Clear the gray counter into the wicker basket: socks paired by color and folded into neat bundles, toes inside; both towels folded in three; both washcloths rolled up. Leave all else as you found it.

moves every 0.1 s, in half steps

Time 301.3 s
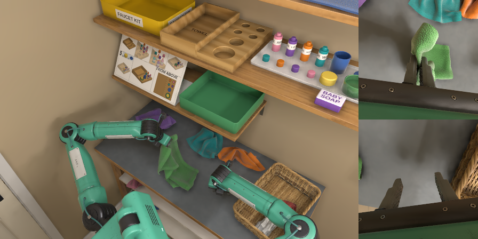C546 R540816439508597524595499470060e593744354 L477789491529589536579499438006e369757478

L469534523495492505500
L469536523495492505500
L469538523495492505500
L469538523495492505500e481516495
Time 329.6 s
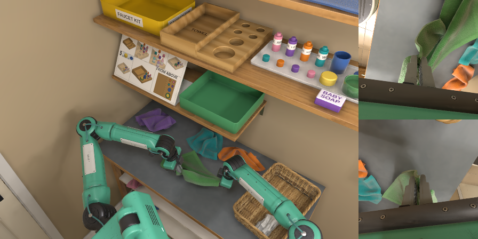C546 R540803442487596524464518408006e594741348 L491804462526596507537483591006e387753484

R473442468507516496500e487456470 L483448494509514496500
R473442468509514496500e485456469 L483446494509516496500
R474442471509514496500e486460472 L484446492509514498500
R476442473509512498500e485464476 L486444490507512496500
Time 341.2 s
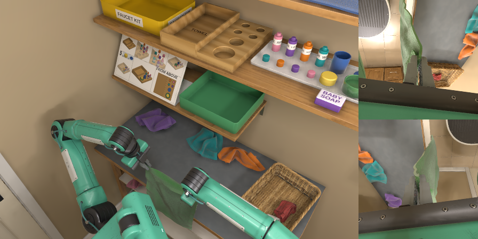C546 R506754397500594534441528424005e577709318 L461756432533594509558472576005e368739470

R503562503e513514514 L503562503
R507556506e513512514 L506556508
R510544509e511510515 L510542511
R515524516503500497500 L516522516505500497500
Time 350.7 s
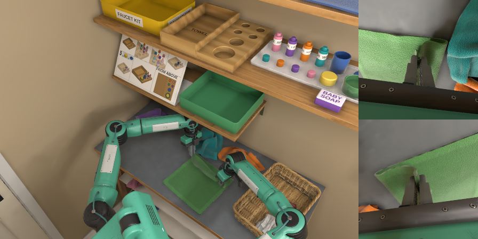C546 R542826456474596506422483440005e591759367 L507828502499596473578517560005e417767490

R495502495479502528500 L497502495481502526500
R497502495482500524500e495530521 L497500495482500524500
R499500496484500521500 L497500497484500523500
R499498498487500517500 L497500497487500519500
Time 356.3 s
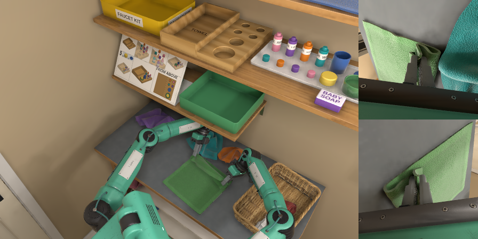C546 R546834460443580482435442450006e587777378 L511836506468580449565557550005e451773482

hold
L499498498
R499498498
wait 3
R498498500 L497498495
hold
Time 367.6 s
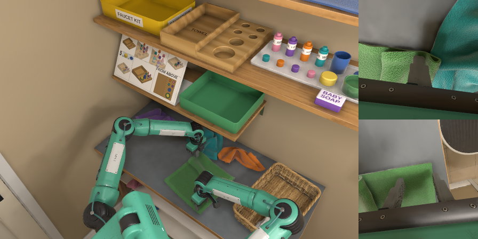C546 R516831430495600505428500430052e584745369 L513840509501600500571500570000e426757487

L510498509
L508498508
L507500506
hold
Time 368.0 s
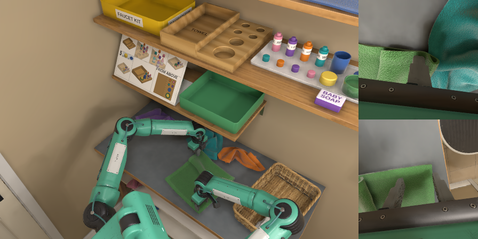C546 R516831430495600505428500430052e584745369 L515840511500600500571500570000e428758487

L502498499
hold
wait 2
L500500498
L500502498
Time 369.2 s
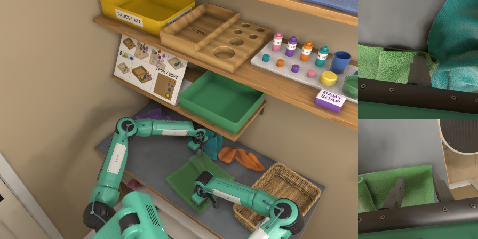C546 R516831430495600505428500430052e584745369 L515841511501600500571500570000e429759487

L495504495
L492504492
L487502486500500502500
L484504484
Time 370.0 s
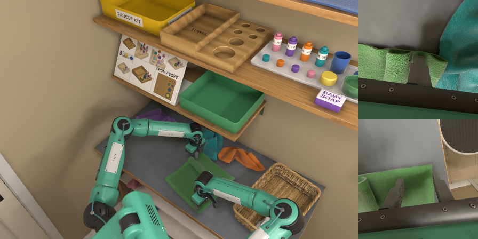C546 R516831430495600505428500430052e584745369 L511841507501600500571499570000e424757487

L484504484
L483504485
L484504484
L484504484
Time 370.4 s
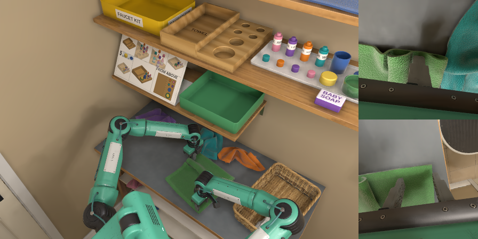C546 R516831430495600505428500430052e584745369 L509841505501600500571499570000e421756487

L484504484
L484504484
L485504486
L488504489
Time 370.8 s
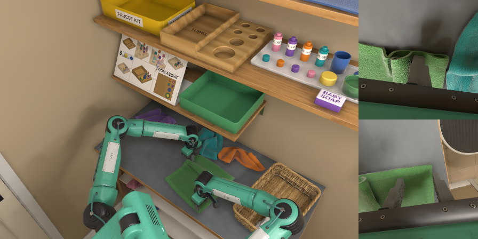C546 R516831430495600505428500430052e584745369 L507841502501600500571499570000e418756487

hold
hold
R519496505 L495490495
R542494515500498500500 L495474495
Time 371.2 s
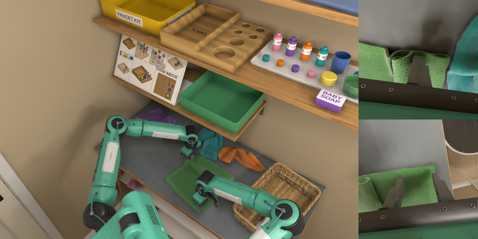C546 R519831431495600505428500430052e585745369 L506839502500600500571500570000e418755487

R558494525 L499462498
R565496535502496500500 L499458498
R563498545 L492468492
R557498551 L479482484
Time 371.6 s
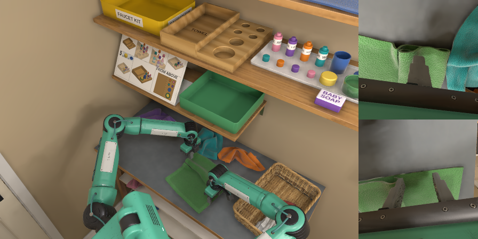C546 R533830440495600505430500429052e589749365 L505832501500600500571500570000e416752487

R555498559e496516517 L458488471
R552498563500500498503 L439490456
R550498562 L429490447e438486493
R549500560 L428494441500500502500
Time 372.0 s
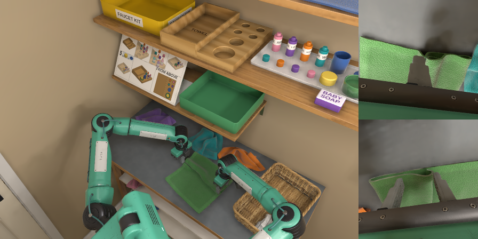C546 R544830454495600505430500429055e587753369 L491831491500600500571500570000e403750485

R546500555 L439500439
R541498551 L451508442
R533500549 L454522443
R528498546502500500503 L456532444
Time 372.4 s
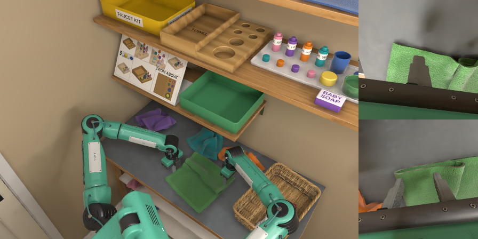C546 R552830465495600505430500429055e585757375 L481833480500600500571500570000e392750484

R520498536 L463536451
R514498526500500498500 L472530462e484530506
R509498513 L485516478e492526506
hold
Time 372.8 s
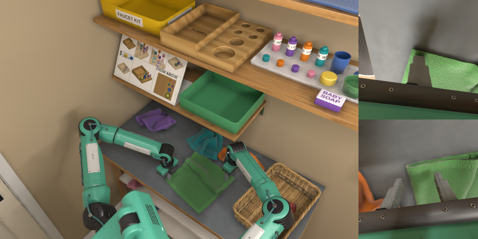C546 R555830471495600505430500429058e582759380 L475840472500600500571501570000e388755485

hold
hold
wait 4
L500498498
L502498499
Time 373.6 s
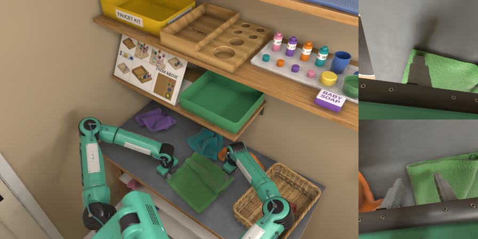C546 R555830471495600505430500429058e582759379 L475840472500600499571501570000e387755485

hold
hold
hold
L499504498
L499510498
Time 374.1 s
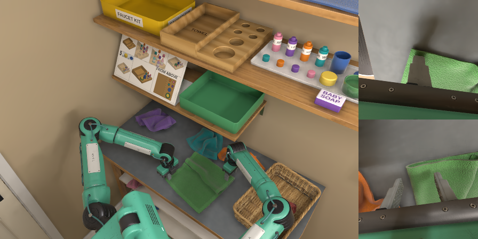C546 R555830471495600505430500429058e582759379 L475840472500600499571501570000e388755485

L500508498
hold
hold
hold
hold
L501500496
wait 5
L499500496
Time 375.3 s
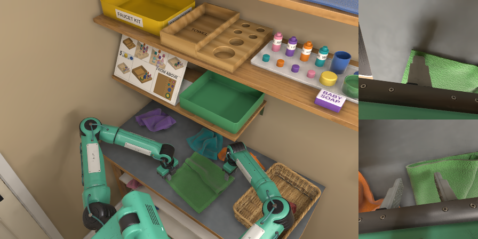C546 R555830471495600505430500429058e582759379 L475841472499600499571501570000e388756485

L496502493
L493500488
L489500485
L488502483
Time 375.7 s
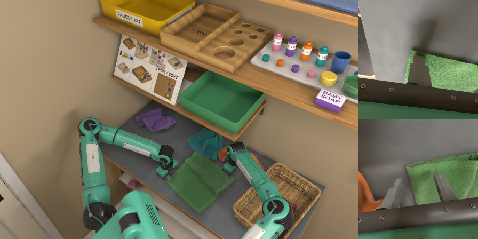C546 R555830471495600505430500429058e582759379 L474841471500600500571500570000e387756485

L488500483
L488500483
L488502483
L487502484
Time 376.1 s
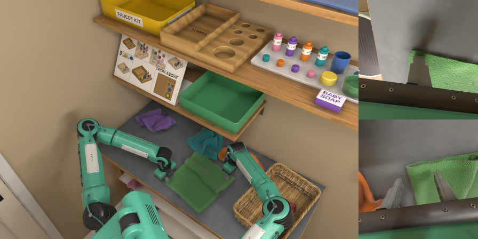C546 R555830471495600505430500429058e582759379 L472841468500600500571500570000e385756484

L487502484
L486502482
L486502482
L486502482
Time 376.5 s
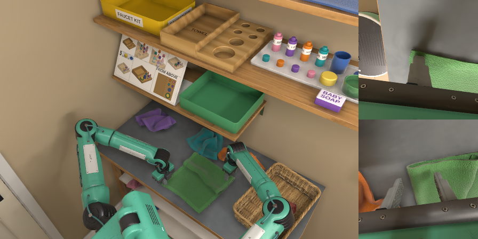C546 R555830471495600505430500429058e582759379 L470841466500600500571500570000e383757484

L486502482
L488500483500500502500
L489502487
L492502490
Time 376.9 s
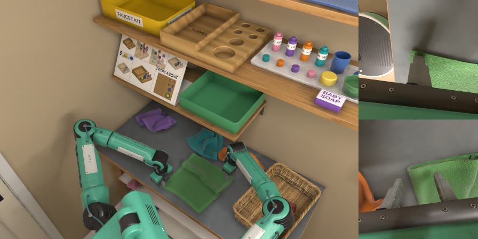C546 R555830471495600505430500429058e582759379 L468841463500600500571500570000e381757484

hold
hold
hold
R500498498500500500497 L495478495500500502510
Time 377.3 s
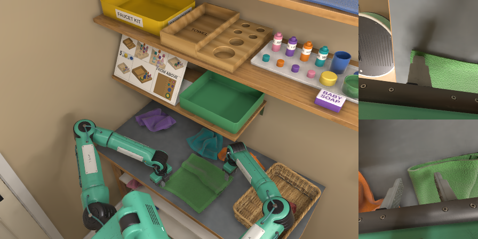C546 R555830471495600505430500429058e582759379 L467841463500600500571500570000e381757484

R500498498500500500496 L497458495500500502518
R499498496500498500500 L509456506499496498500
R501498496502496500500 L522470520497494497509
R502500499502496500500 L540478539497492497500
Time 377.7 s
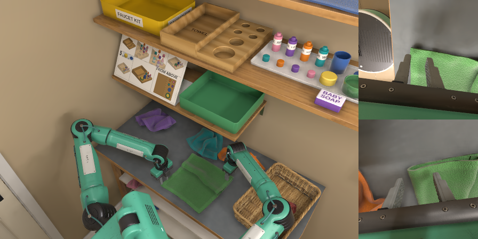C546 R555830471495600505431500428054e582759379 L469833465501600498570501572027e380755483

R500500498500496500500 L556484557497492497509e543488509
R500498498500496500500 L567488570497492497500
R499496498500494502496 L572488576499492496508
R501498496 L570492575499492496500
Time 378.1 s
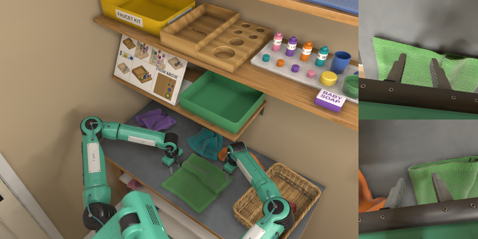C546 R555830471494600505434500425049e582760379 L483831480503600496565501576044e390754485

R499498496500496500500 L568494573499492496500e565504512
R498498500 L564498565e565504510
R498500501500498500496 L559500560e566506508
R495502503500500500500 L557504560e566514508
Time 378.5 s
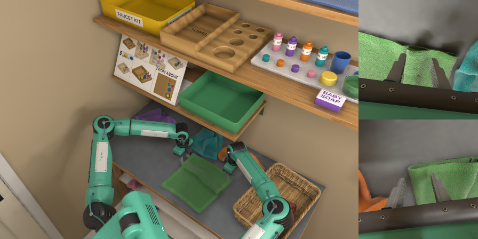C546 R555830471494600504435500424046e582760380 L497831495505600495562501578044e403755487

R493500504 L555508559500500500500e568516507
R493500504 L548508549
R493500502 L536506536
L518502517
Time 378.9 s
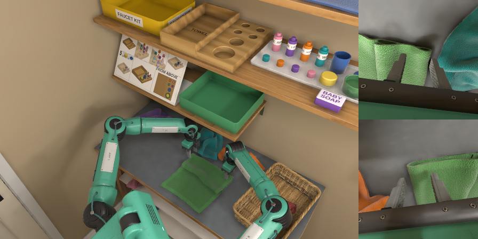C546 R554831473494600504435500424046e581761381 L507833507504600495562502578044e416758488

R499498498 L505498503
hold
hold
R501504496 L499504498
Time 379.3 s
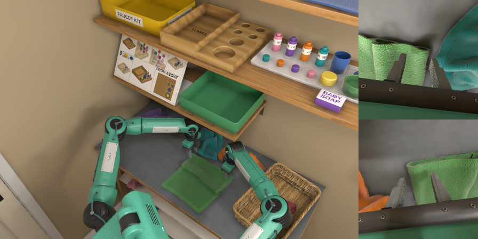C546 R554831473494600504435500424046e581761381 L508833508505600495562501578044e416758488

R501510496 L499510496
R501514496 L501514496
R501514496 L501514496
R501514496 L501514496
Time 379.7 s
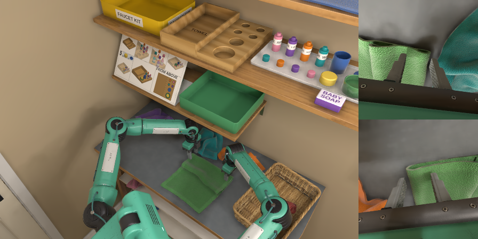C546 R554834473494600504435500424046e581762381 L508836507505600495562501578044e417759488

R501514496 L501514494
R501514496 L501512494
R501512496 L501510496
hold
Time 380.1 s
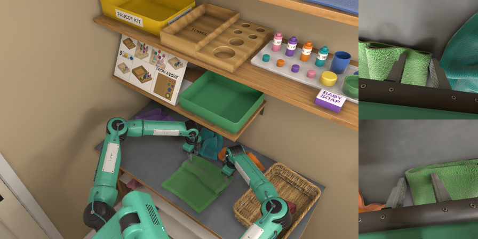C546 R554837472494600504435500424046e582764382 L509839507504600495562501578044e417761489

R499500496 L499500498
hold
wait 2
R500500498 L500500498
hold
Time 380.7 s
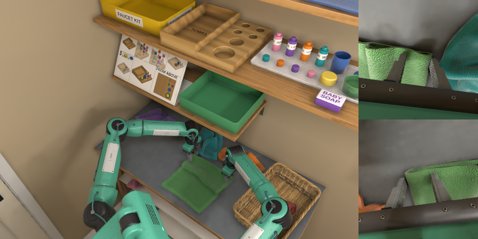C546 R554837472494600504435500424045e582764381 L508840507505600495562501578044e417761489

R500500498 L500500498
R500500498 L500500498
L499502498
R500500498 L499502498
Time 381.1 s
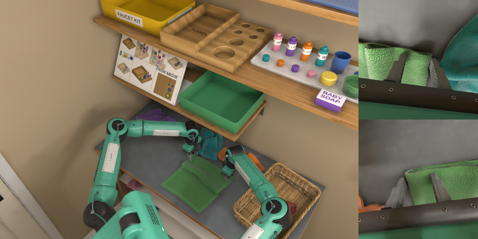C546 R554838472494600504435500424046e582764382 L508840507505600495562501578044e417761489

R499500498500500500497
L501500496500500500490
R500500498502500500490 L501502496500500500490
R500500498502500500490 L500500498500500500490
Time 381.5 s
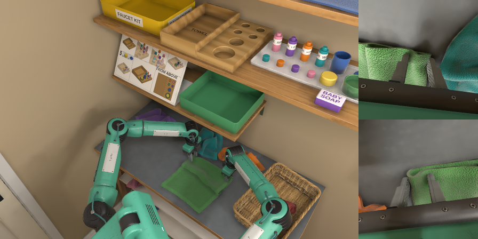C546 R554838472494600504435499424033e582764381 L508841507505600495562501578034e417761489

R500500498500500500490 L500500498500500498490
L500500498500500498494
R500500498500500498497
hold
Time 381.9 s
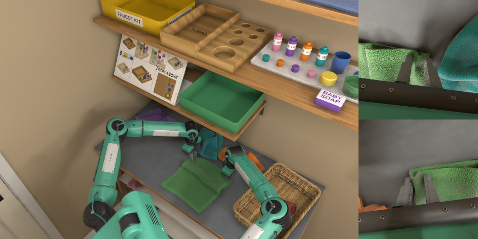C546 R554838472494600504435500424021e582764382 L508841507505600495562501578023e417762489

hold
R500502498500500500490 L500500498502500500490
R500500498500500500490 L500500498502500500490
R500500498500500500494 L500500498500500500493
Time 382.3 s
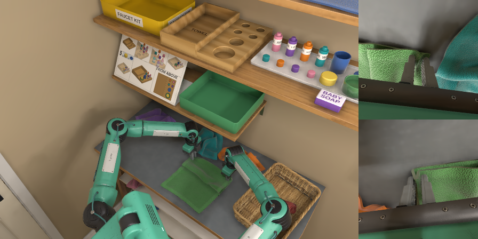C546 R554838472494600504435499424012e581764382 L508841507505600496562500578013e417761489

R500500498502500500494 L500500498500500500493
hold
R500500498500500500500
hold
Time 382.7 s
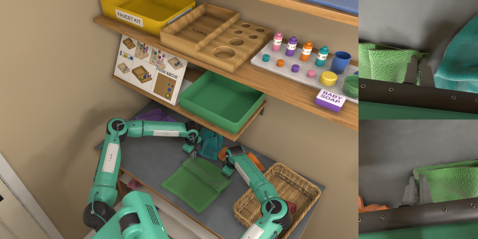C546 R554838472494600504435500424006e582764382 L509841507505600496562500578006e417761489

hold
L499500498500500500490
hold
hold
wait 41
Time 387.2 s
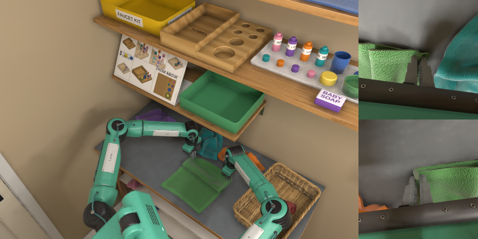C546 R554838472494600504435500424006e582764382 L509841507505600496562500578005e417761489

L500498498500500500510
L499498498500500502519
L499496498498500501500
L499490496497500503512
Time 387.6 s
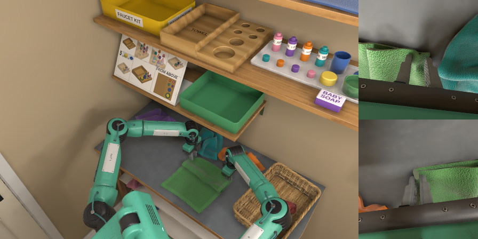C546 R554838472494600504435499424006e582764382 L508840507504600494562502578033e417761489

L499484498494500507500
L500476500490500508510
L500472502488500507500
L500472502490500506500
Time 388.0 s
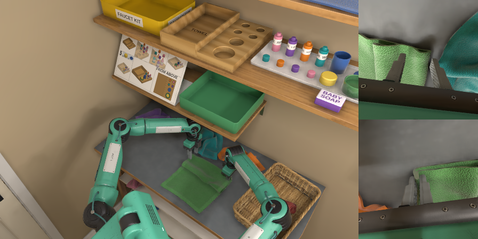C546 R554838472494600504435499424006e582764382 L508835507499599487562511578046e420761489

L500482500495500505500
hold
hold
L502502499
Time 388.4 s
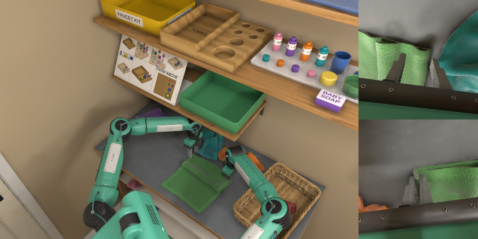C546 R554838472494600504435499424006e582764382 L508834508497599486561513578046e422761488

L506508501500500500503
L504510501
L502510499
R499500496 L500510498
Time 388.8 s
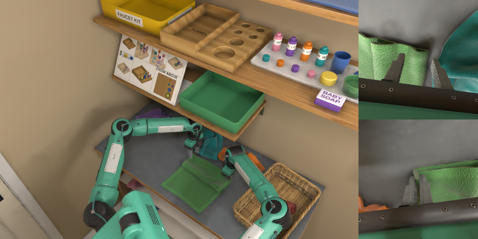C546 R554838472494600504435500424006e582764382 L509837508497599485562513578049e423762489

L500512498
L500512498
L500512498
hold
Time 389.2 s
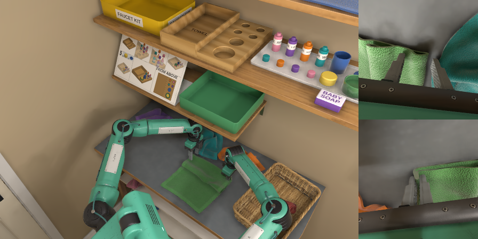C546 R554838472494600504435500424006e582764382 L509840508497599485562513578049e423763489

hold
hold
L499498496
hold
L500500498
